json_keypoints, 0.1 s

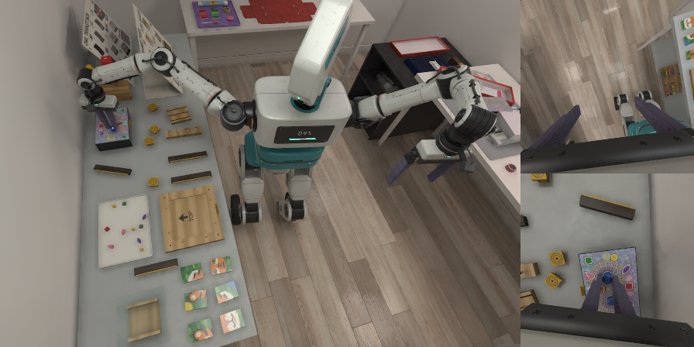R -144 -763 87, 0 0 -100, -11 -99 0, 23. L 379 276 425, 0 0 -100, 0 -100 0, 128. Base. Camera 748 -304 1121, -50 15 -85, 11 99 10
{"right": {"points": [-144.2, -762.6, 207.3, -141.4, -741.5, 87.3, -146.2, -783.7, 87.3]}, "left": {"points": [378.7, 275.9, 544.9, 378.5, 201.9, 424.8, 378.8, 349.9, 424.9]}, "base": [0.0, 0.0, 0.000]}

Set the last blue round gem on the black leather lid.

{"right": {"points": [-143.9, -763.9, 194.3, -141.3, -744.9, 74.3, -145.7, -783.1, 74.3]}, "left": {"points": [378.6, 275.6, 544.9, 378.5, 201.6, 424.9, 378.8, 349.6, 425.0]}}
